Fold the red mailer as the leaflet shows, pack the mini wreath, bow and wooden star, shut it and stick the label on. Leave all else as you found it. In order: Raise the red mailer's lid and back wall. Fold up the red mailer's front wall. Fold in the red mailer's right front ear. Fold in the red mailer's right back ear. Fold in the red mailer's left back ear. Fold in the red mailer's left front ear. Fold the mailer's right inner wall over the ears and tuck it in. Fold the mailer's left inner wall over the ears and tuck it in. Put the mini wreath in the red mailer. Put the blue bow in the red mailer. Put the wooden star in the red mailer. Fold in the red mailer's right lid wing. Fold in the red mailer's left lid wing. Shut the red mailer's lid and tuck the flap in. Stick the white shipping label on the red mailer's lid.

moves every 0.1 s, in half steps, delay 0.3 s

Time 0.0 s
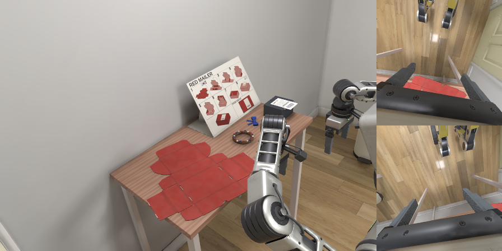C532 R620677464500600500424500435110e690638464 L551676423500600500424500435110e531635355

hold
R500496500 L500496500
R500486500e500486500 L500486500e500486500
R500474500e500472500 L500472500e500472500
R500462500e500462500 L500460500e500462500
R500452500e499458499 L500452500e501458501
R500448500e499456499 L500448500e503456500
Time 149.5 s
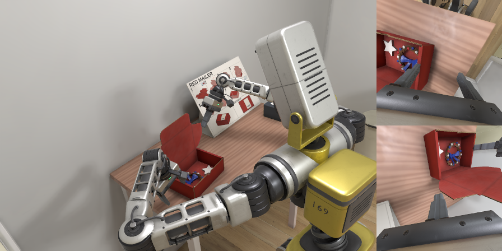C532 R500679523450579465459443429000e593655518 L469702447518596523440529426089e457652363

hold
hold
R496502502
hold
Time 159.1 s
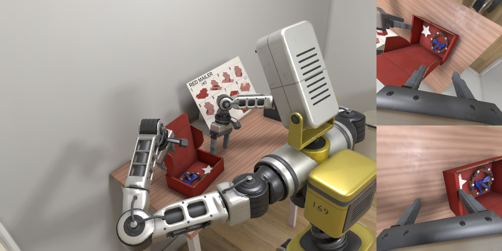C532 R515702504480595476441468425091e597658519 L468664454505591540461539417067e455645367

L465460611485454505505e547412612
L472470609489462506500e556436615
L482480607492468506500
L501496592494476503500
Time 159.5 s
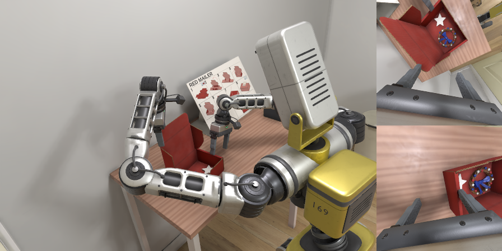C532 R515702504480595475441468425091e597658519 L463648470496598518503518402084e457627397

L521512573
L522518544
L511512521501500501500
hold
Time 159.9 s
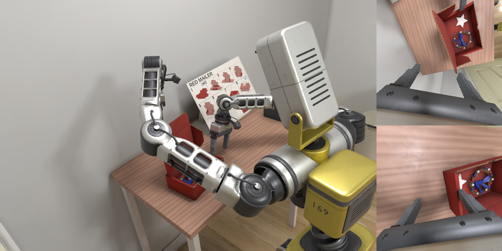C532 R515702504480595475441468425091e597658519 L460643489490599509525511404089e469617420

L497502503
hold
L497510503
L497524503
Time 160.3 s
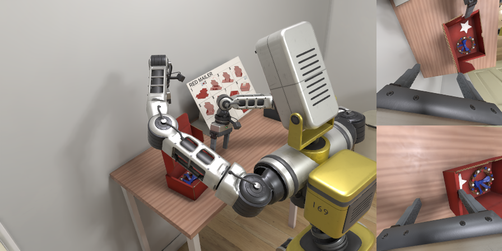C532 R515702504480595475441468425091e597658519 L463645497489599509528511405089e472618425

L499528501503500503500
L504518496506500508500
L510512492508500510500
L511516491509500511500
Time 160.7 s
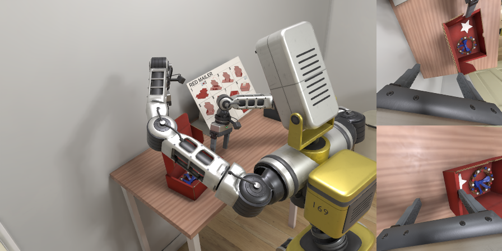C532 R515702504480595475441468425091e597658519 L463648497489599509528512405089e472619425

L516518488511500512500
L523522480511500512500
L529534477504500504500
L530550476494500492500
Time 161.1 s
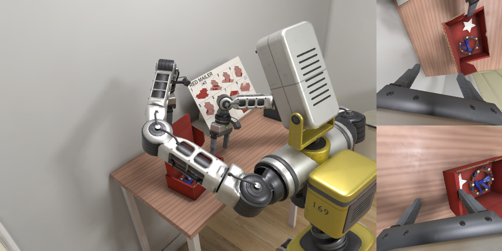C532 R515702504480595476441469425091e597658519 L466647494481597515526519406089e468619420

L530566476486502482500
L531574474486502479500
L539572465491500486500
L547574456
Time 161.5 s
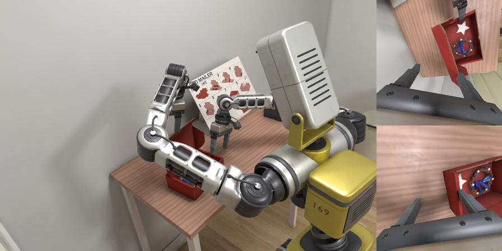C532 R515702504480595476441468425091e597658519 L474652488482597513527518405089e465620415

L550578453
L544586457501500501500e483524474
L531586469
L516578482499502499500
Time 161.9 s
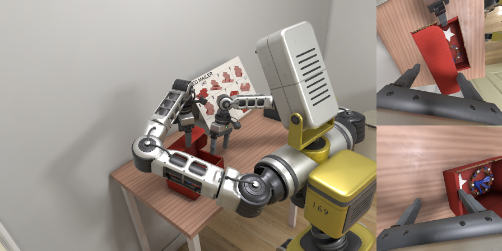C532 R515702504480595475441468426091e597658519 L484666480490599508528510405089e462626412

L505556494
L499530499
hold
hold
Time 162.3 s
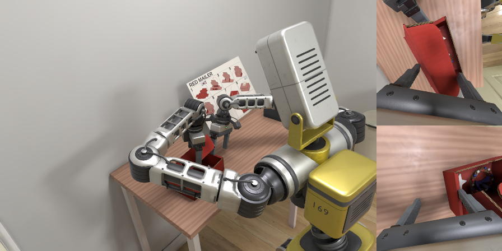C532 R515702504480595475441468425091e597658519 L490682474490599508528511404090e459632408

L496510502
L496524502500500503500
L497538503503500506500
L499542501505500510500
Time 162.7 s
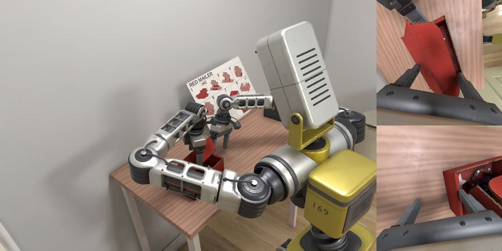C532 R515702504480595476441468425091e597658519 L490684474490599509528511405090e458633408

L500538500505500510500
L503534497
L507530493497502500503
L508526491491502495500
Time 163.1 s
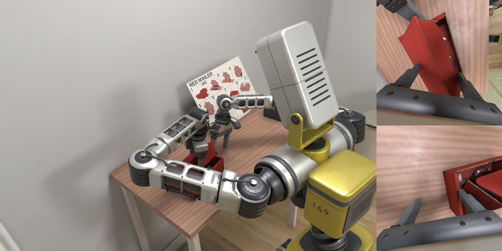C532 R515702504480595476441469425091e597658519 L491689474485598513528517405090e458635408

L509522490487502488505
L511524488485502484500
L508526488485502484503
L505528488484502485500
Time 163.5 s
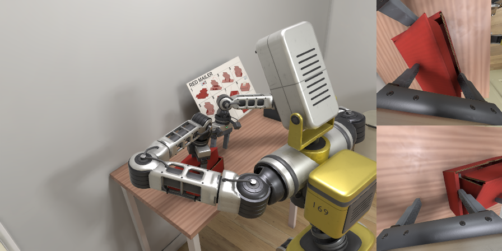C532 R515702504480595476441468425091e597658519 L492693473486598512528516405099e457637408

L504530490484502485500
L501530493487502491500
L501530493
hold
